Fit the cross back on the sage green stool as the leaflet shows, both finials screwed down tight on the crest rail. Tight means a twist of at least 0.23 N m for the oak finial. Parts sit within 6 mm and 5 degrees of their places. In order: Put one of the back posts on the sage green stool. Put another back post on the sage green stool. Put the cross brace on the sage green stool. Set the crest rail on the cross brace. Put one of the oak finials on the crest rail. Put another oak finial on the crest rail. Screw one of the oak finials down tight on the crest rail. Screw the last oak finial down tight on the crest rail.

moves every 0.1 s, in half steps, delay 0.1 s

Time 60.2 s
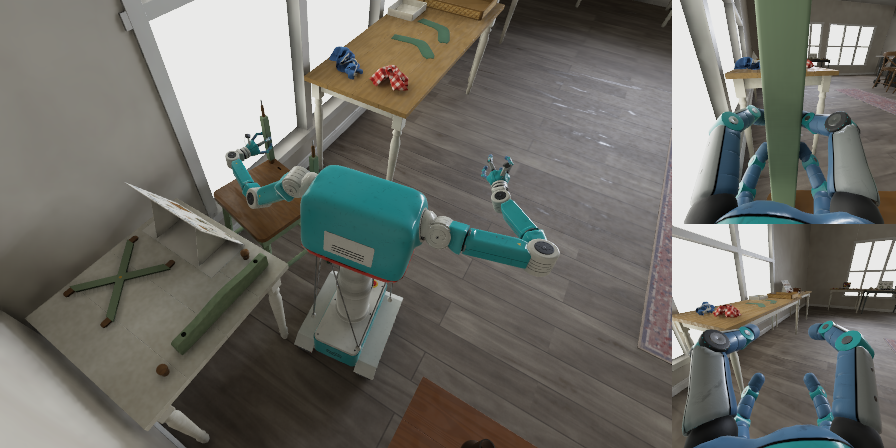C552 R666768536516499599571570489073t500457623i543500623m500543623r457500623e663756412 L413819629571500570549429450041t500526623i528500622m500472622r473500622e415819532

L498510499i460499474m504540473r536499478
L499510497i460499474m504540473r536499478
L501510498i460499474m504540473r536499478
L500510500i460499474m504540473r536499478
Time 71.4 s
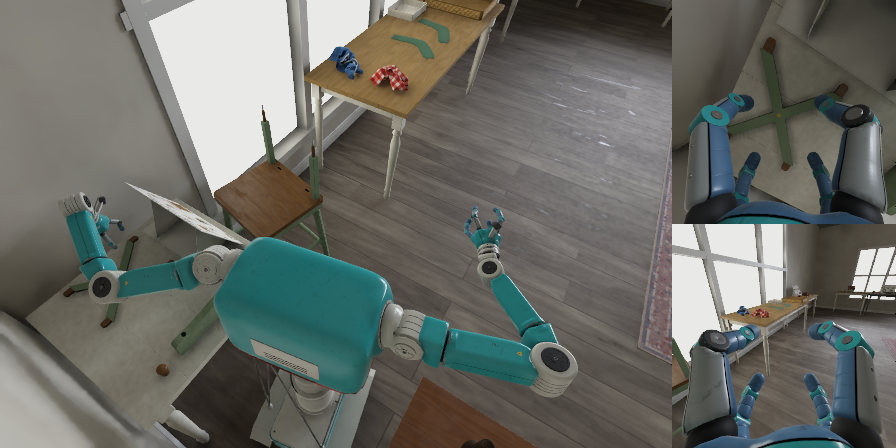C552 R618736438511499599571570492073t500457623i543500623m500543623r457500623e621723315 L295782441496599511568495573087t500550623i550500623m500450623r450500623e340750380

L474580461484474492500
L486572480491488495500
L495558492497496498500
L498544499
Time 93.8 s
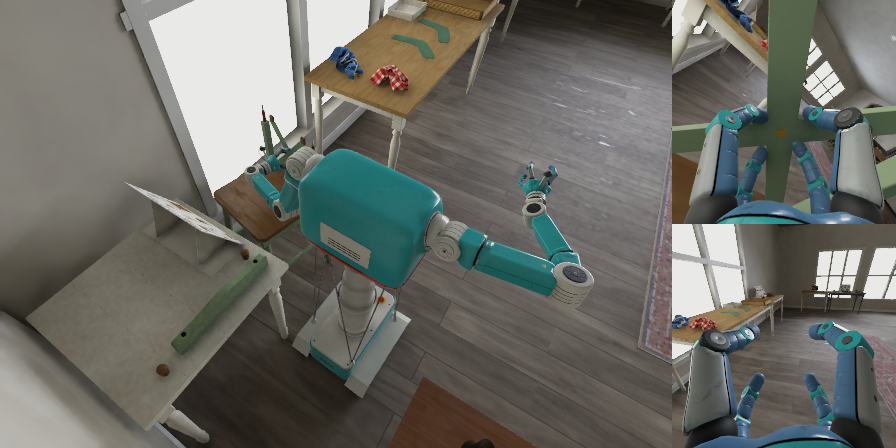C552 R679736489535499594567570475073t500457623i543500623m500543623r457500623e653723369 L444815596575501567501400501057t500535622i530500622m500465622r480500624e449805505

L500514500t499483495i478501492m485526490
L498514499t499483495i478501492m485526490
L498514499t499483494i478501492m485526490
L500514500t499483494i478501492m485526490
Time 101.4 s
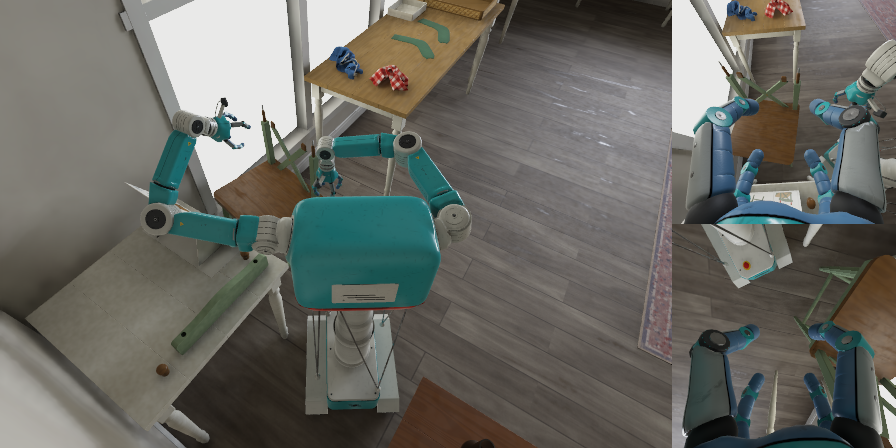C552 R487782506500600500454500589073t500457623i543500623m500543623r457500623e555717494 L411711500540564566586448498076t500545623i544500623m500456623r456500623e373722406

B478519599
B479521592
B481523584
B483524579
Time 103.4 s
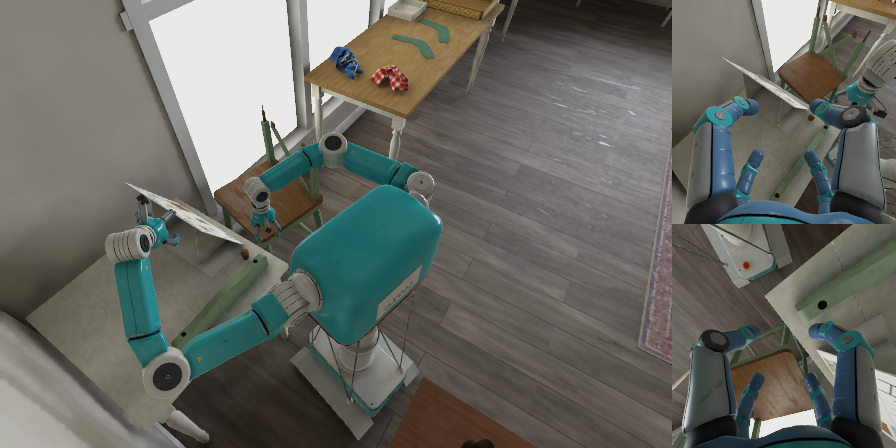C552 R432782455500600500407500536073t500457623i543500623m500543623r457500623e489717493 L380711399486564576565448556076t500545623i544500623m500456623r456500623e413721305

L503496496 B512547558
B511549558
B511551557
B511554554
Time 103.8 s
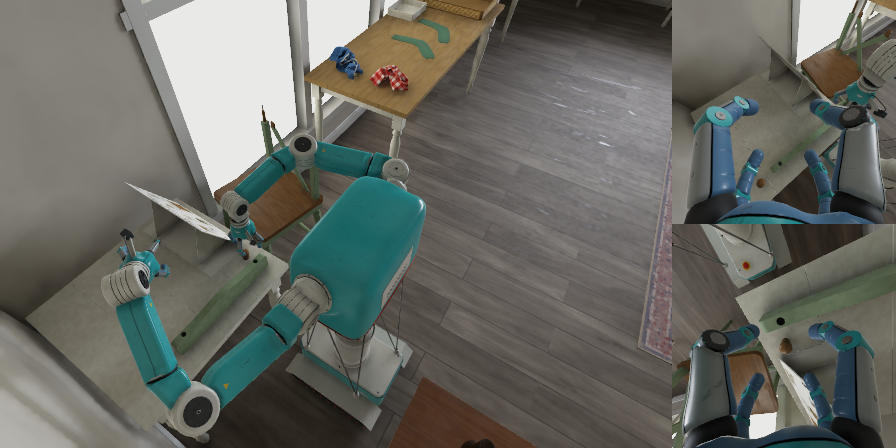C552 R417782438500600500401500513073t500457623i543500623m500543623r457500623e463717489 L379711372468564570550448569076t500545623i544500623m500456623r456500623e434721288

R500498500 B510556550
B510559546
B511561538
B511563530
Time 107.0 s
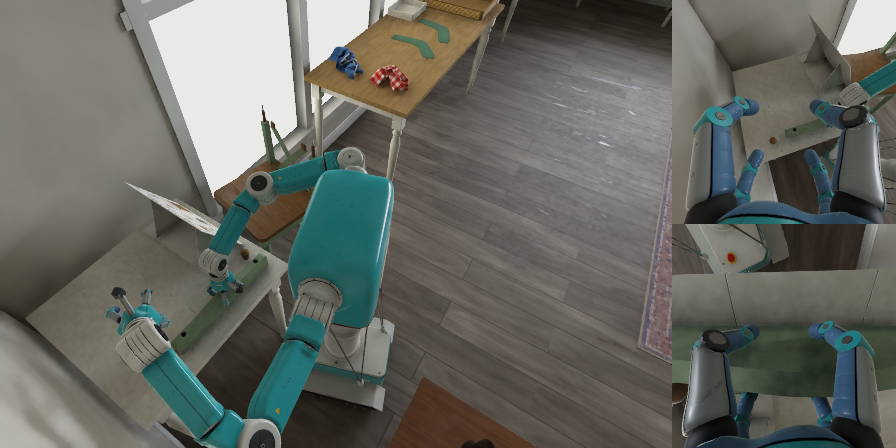C552 R400817412498600500402498482073t500457623i543500623m500543623r457500623e438739470 L386711341450564558528448581076t500545623i544500623m500456623r456500623e459721276

R501496498t500504500i496500500m500496500r504500500
Rt500505500i495500500m500495500r505500500
Ri495500500m500495500
Rt500504500i495500500m500495500r505500500
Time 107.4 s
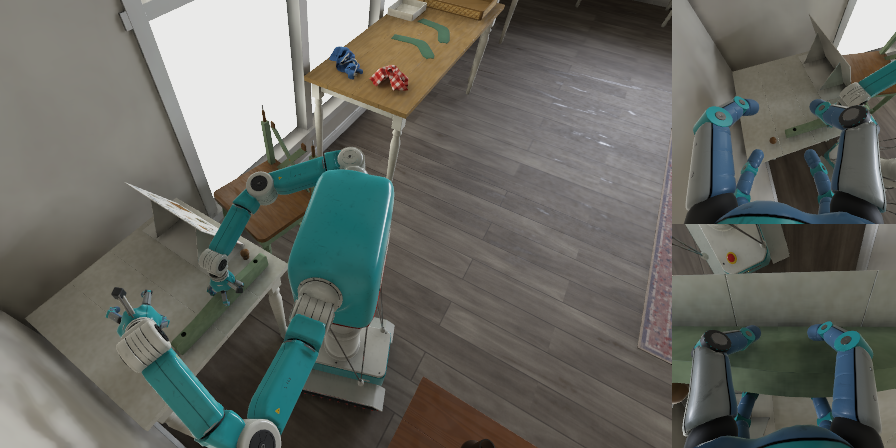C552 R400817412498600500402498482066t500461623i540500623m500540623r460500623e438739470 L386711341450564558528448581076t500545623i544500623m500456623r456500623e459721276

R503496500t500504500i495500500m500495500r504500500
Rt500504500i495500500m500495500r504500500
Rt500504500i495500500m500495500r504500500
Rt500504500i495500500m500495500r504500500
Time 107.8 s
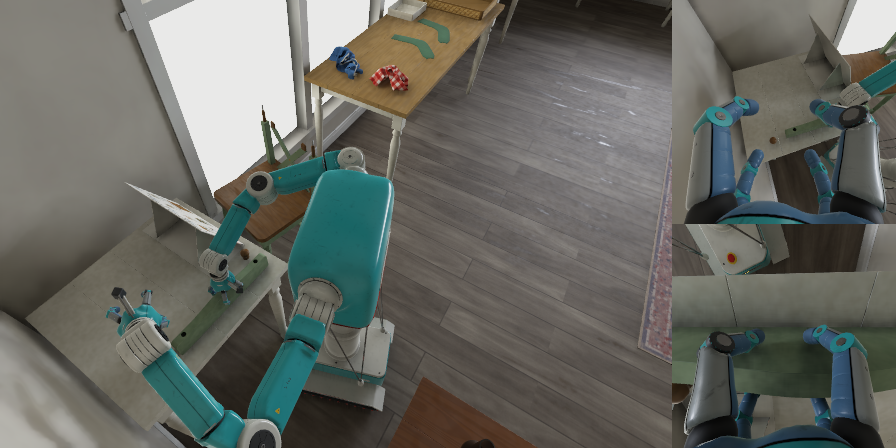C552 R400817412498600500402498482056t500465623i535500623m500535623r465500623e438739470 L386711341450564558528448581076t500545623i544500623m500456623r456500623e459721276

Rt500504500i495500500m500495500r504500500
Rt500504500i495500500m500495500r504500500
Rt500504500i495500500m500495500r504500500
Rt500504500i495500500m500495500r504500500
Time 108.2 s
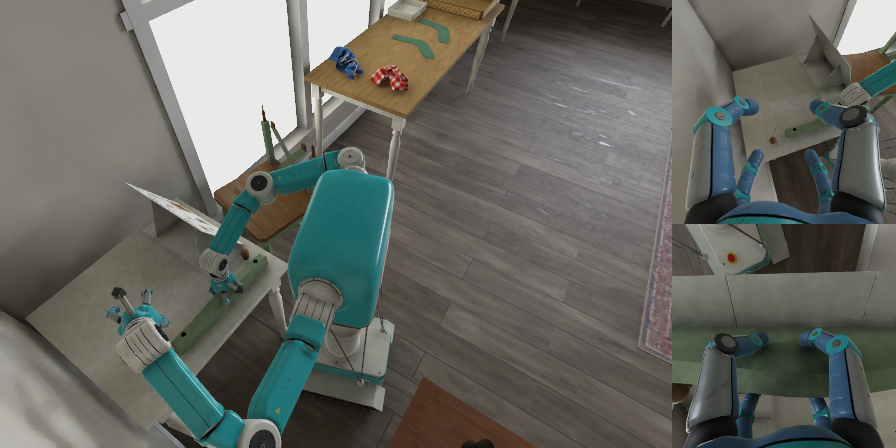C552 R400817412498600500402498482046t500470623i530500623m500530623r469500623e438739470 L386711341450564558528448581076t500545623i544500623m500456623r456500623e459721276

Rt500502501i500500499m500495500r504500501
Rt500499501i501500500m500495500r504500501
Rt500498500m500500499r504500500
Rr506500500
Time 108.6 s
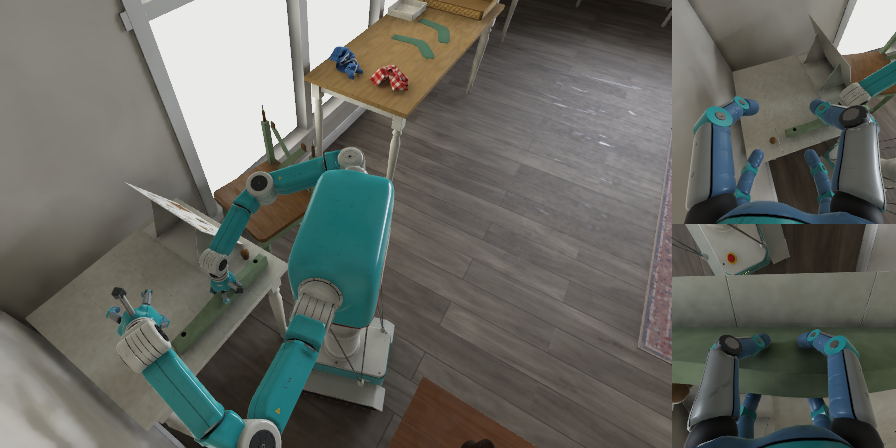C552 R400817412498600500402498482042t500471624i529500623m500527624r473500623e438739470 L386711341450564558528448581076t500545623i544500623m500456623r456500623e459721276

Rt500503499i499500499m500497499r502500499
Rt500515495i482500494m500481493r517500493
Rt500525489i467500484m500467483r531500482
Rt500531483i460500474m500460472r540500471
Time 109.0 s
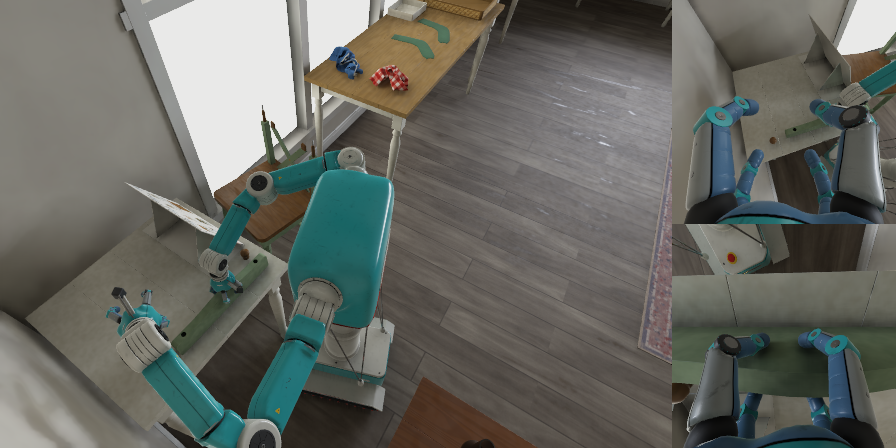C552 R400817412498600500402498482038t500472623i528500623m500524623r476500623e438739470 L386711341450564558528448581076t500545623i544500623m500456623r456500623e459721276

R501496498i462500475m500462473r538500473
hold
Rt500528484
hold
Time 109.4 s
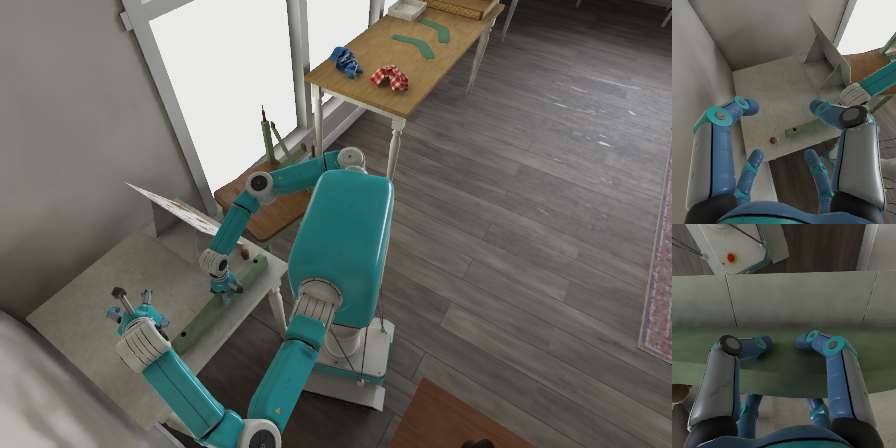C552 R400817412498600500402498482036t500474622i527500622m500523622r477500622e438739470 L386711341450564558528448581076t500545623i544500623m500456623r456500623e459721276

hold
hold
E498500
E486500
E462500
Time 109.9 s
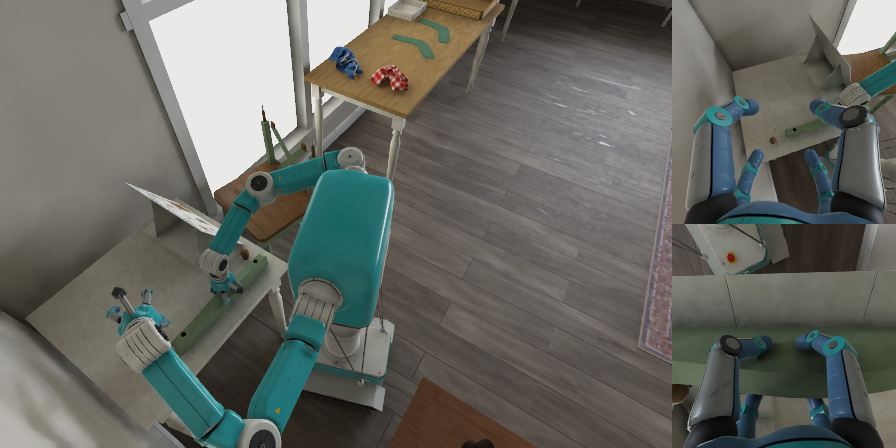C552 R400817412498600500402498482036t500474622i527500622m500523622r477500622e438739470 L386711341450564558528448581076t500545623i544500623m500456623r456500623e459721276

E432500
E402500
E376500
E357500
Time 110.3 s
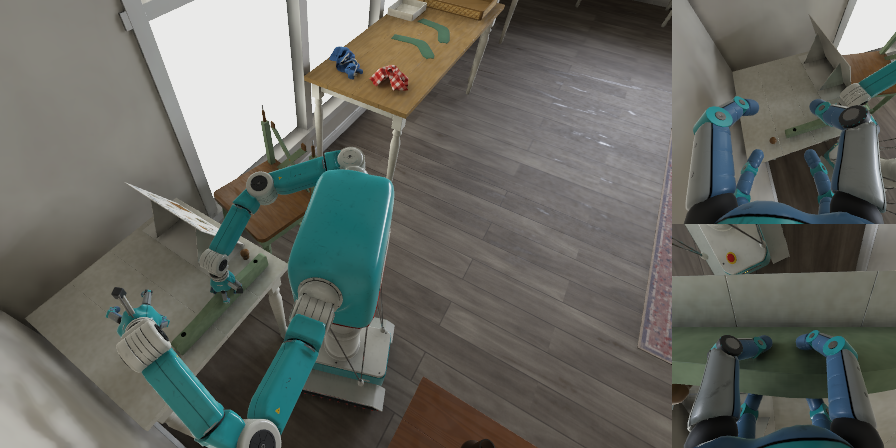C552 R400817412498600500402498482036t500474622i527500622m500523622r477500622e438739470 L386711341450564558528448581076t500545623i544500623m500456623r456500623e459721276

E346500
E344500
E351500
E365500
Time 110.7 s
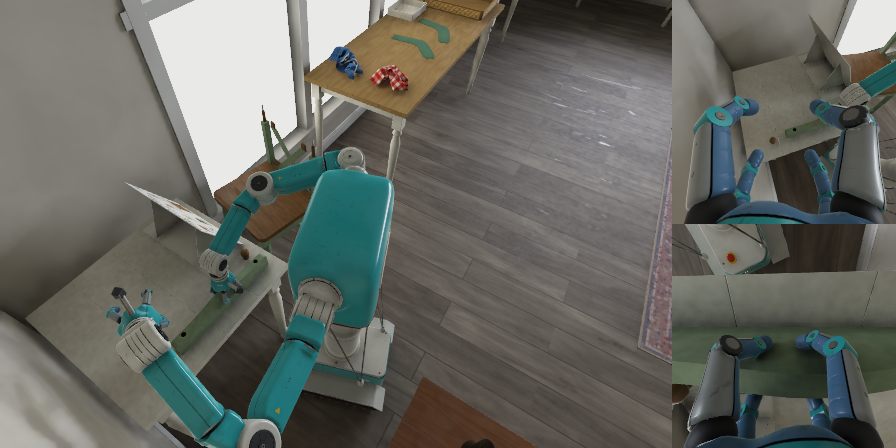C552 R400817412498600500402498482036t500474622i527500622m500523622r477500622e438739470 L386711341450564558528448581076t500545623i544500623m500456623r456500623e459721276

E388500
E418500
E451500
hold
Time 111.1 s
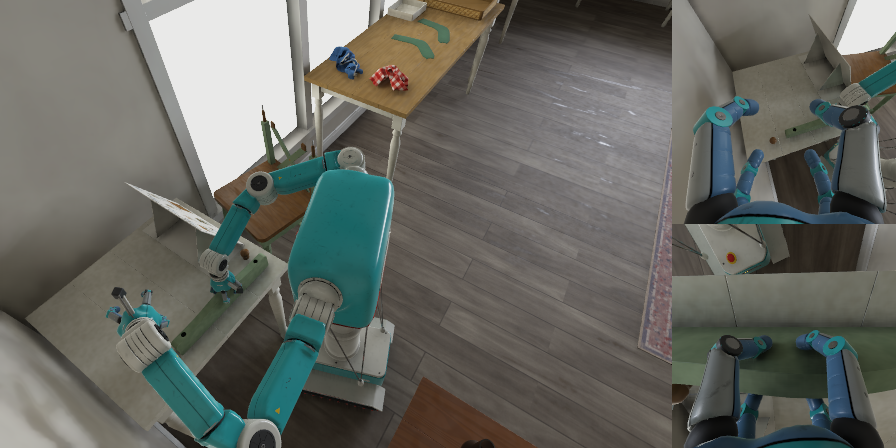C552 R400817412498600500402498482036t500474622i527500622m500523622r477500622e438739470 L386711341450564558528448581076t500545623i544500623m500456623r456500623e459721276

Rm499462472
hold
hold
hold
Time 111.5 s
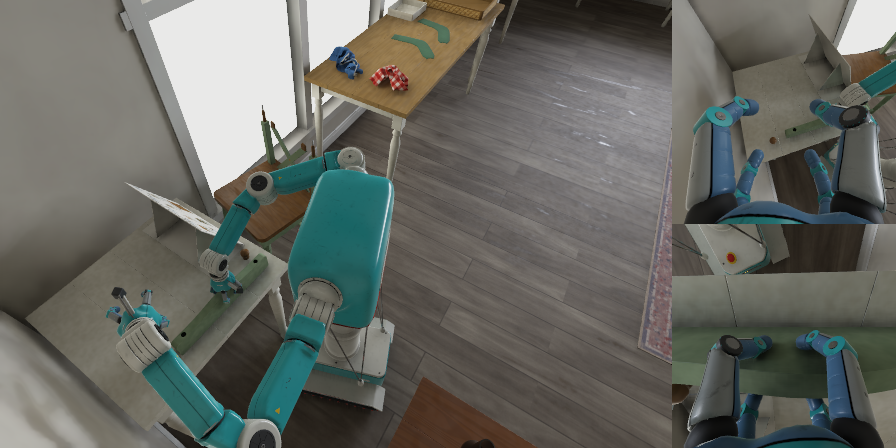C552 R400817412498600500402498482036t500474622i527500622m500523622r477500622e438739470 L386711341450564558528448581076t500545623i544500623m500456623r456500623e459721276

hold
R500472500
R500448500
R501424501i462501475m499462472r537501475
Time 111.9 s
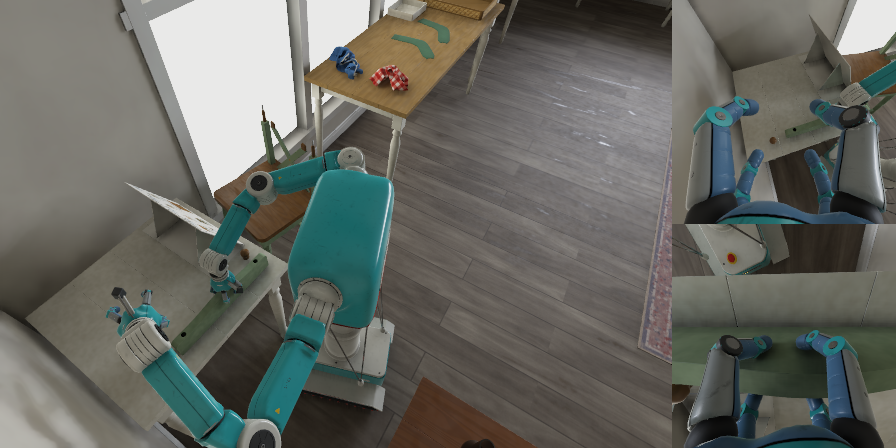C552 R400815412498600500402498482036t500474622i527500622m500523622r477500622e438739470 L385711341450564558528448581076t500545623i544500623m500456623r456500623e459721276

R504410504499502501500
R509398511500504503500
R515394522500504503500e493428543
R523388534502508504500i462501475m499462472r537501474e496420551
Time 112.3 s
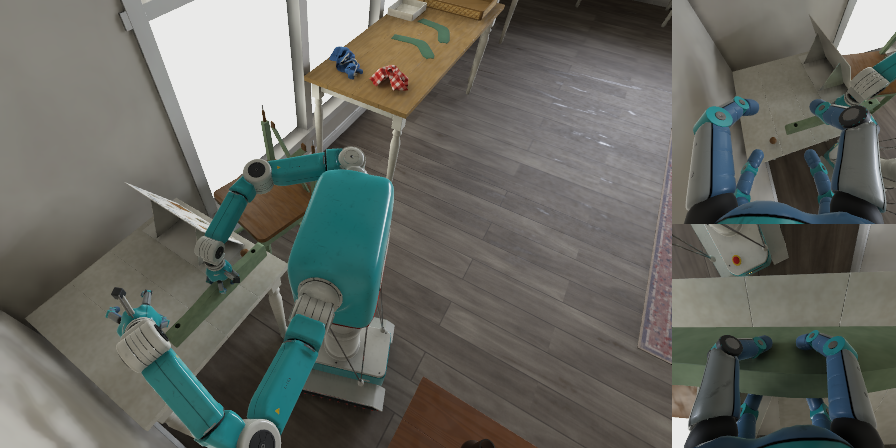C552 R402795414497600500401497484036t500474622i527500622m500523622r477500622e435724478 L385711341450564558528448581076t500545623i544500623m500456623r456500623e459721276

R530382544503510508500e504416561
R534380545503510508500e511416559 L503496500
R536384547503512506500i462501475m499462472r537501474e517424556
R533382550502514507500i462501475m499462472r537501474e522424553
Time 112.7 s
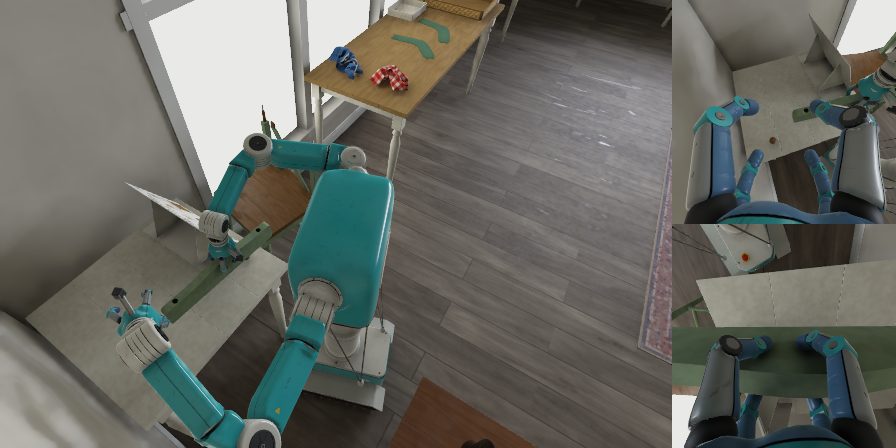C552 R408770423492600503401493490035t500474622i527500622m500523622r477500622e437706490 L385711341450564558528448581076t500545623i544500623m500456623r456500623e459721276

R534386558503516508500i462501475m499462472r537501474e529426557
R534394569503520506500i462501475m499462472r537501474e534434564
R532404581502524504500i462501475m499462471r537501474e540442572
R527420595500532503500i462501475m499462471r537501474e546454583
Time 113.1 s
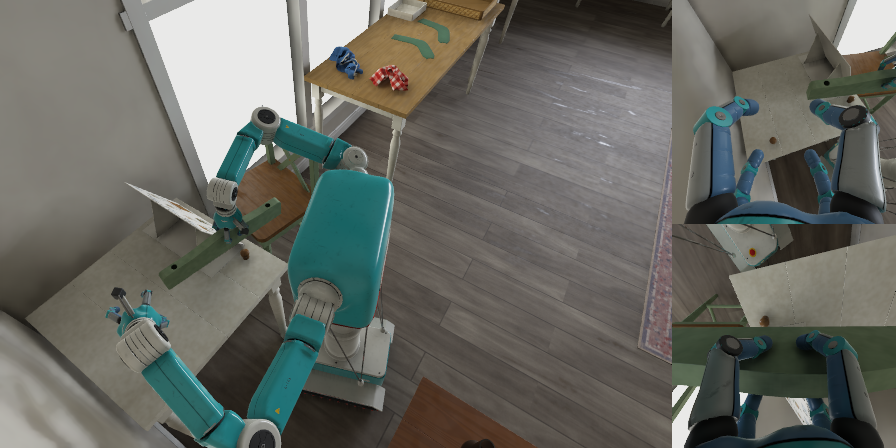C552 R416747437488599506401488504035t500474622i527500622m500523622r477500622e445691504 L385711341450564558528448581076t500545623i544500623m500456623r456500623e459721276

R523436608499538501500i462501475m499461471r537501474
R519454615496542502500i462501475m499461471r537501474
R515474623496546502500i462501475m499462471r537501474
R512494625496548499500i462501475m499461471r537501474
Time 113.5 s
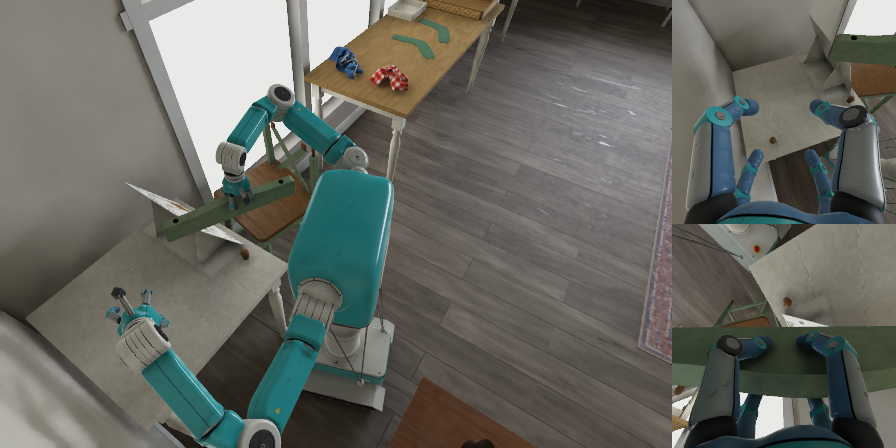C552 R421736461489599508406487532035t500474622i527500622m500523622r477500622e457687525 L385711341450564558528448581076t500545623i544500623m500456623r456500623e459721276

R510506626494548497500i462501475m499461471r537501474e565516589
R507512623494548497500i462501475m498461471r537501474e569518582
R505514624494548497500i462501475m498461471r537501474e571522573
R507514623494546497500i462501475m498461471r537501474e572522563
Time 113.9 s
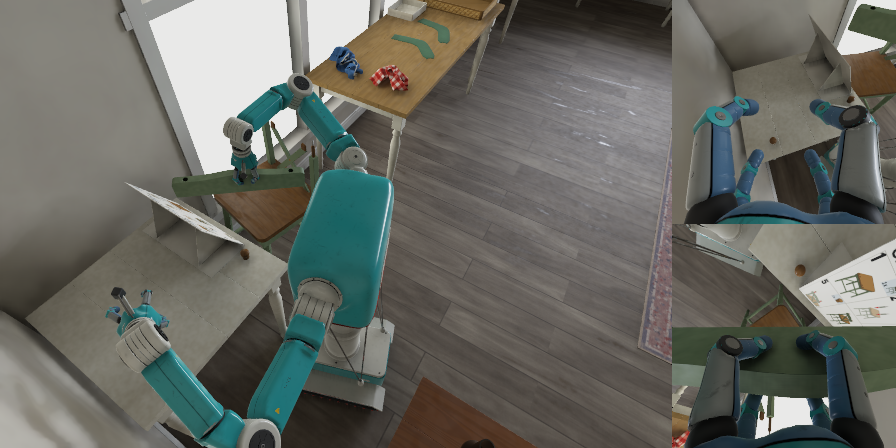C552 R423739489494600507425491565035t500474622i527500622m500523622r477500622e472692544 L385711341450564558528448581076t500545623i544500623m500456623r456500623e459721276

R508512621494544497500i462501475m498461471r537501475e573520554
R512510623494542497500i462501475m498461471r537501475e573520548
R516506618496538499500i462501475m498461471r537501475e570518540
R517502605497532500500i462501475m498461471r537501475e561514529
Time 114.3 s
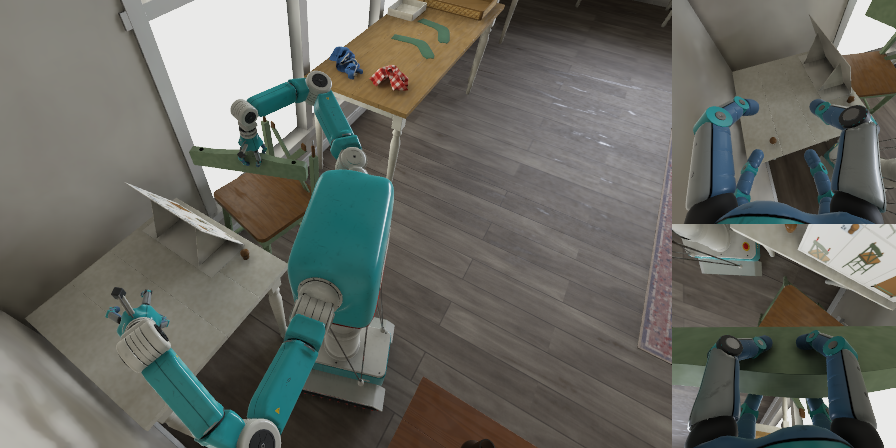C552 R425743517498600503450497587035t500474622i527500622m500523622r477500622e489696554 L385711341450564558528448581076t500545623i544500623m500456623r456500623e459721276

R518500590499526499500i462501475m498461471r537501475e549514521
R518496581500522500500i462502475m498461471r536502475e543508515
R517494576500518500500i462502475m498461471r536502475e539504511
R519494574500516500500i462502475m498461471r536502475
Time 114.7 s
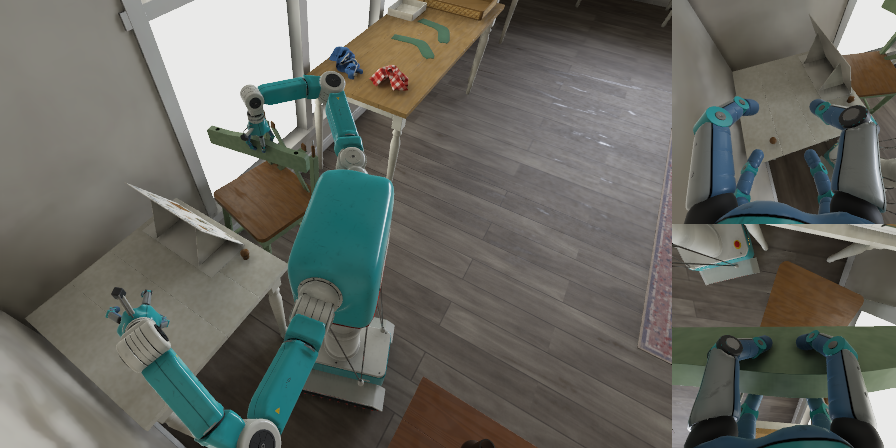C552 R429745537500600501468499595035t500474622i527500622m500523622r477500622e498699558 L385711341450564558528448581076t500545623i544500623m500456623r456500623e459721276

R522494574500516500500i462502475m498461471r536502475
R522492574500516500500i462502475m498461471r537502475
R523490573500514500500i462502475m498461471r537502475
R524490571501512501500i462502475m498461471r537502475
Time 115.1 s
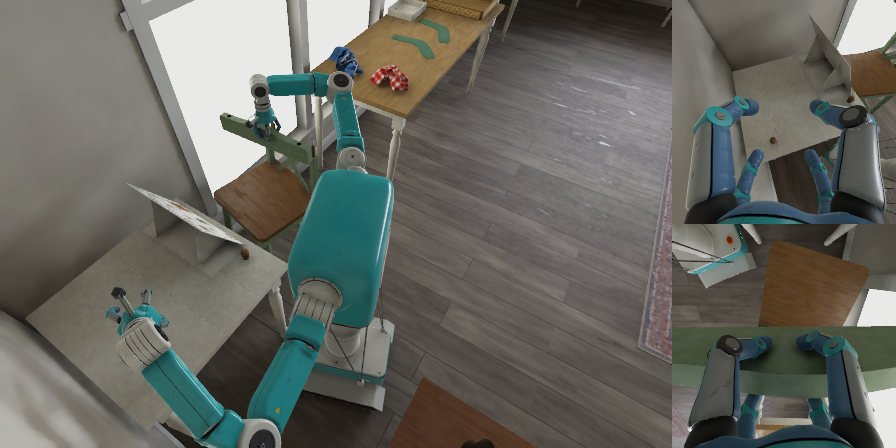C552 R433745552501600501479500598035t500474622i527500622m500523622r477500622e504700559 L386711341450564558528448581076t500545623i544500623m500456623r456500623e459721276

R526488573501510501500i462502475m498461470r536502475
R526488573501510501500i462502475m498461470r536502475
R526488573501512501500t500527485i462502475m498461470r536502475
R526488573500512500500i462502475m498461470r537502475
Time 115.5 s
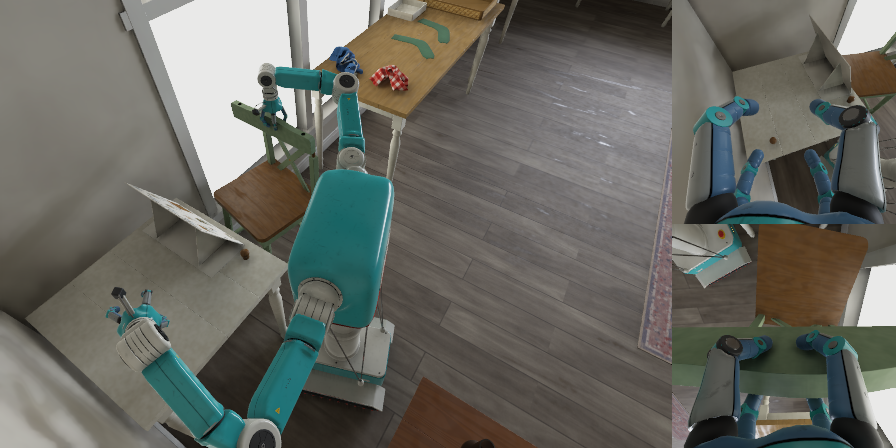C552 R439744570501600501488500599035t500474622i527500622m500523622r477500622e510701560 L386711341450564558528448581076t500545623i544500623m500456623r456500623e459721276

R526488573500510500500i462502475m498461470r537502475
R527488571501510501500i462502475m498461470r537502475
R526488570501510501500i462502475m498461470r536502475
R522488559501508501500i462502475m498461470r536502475
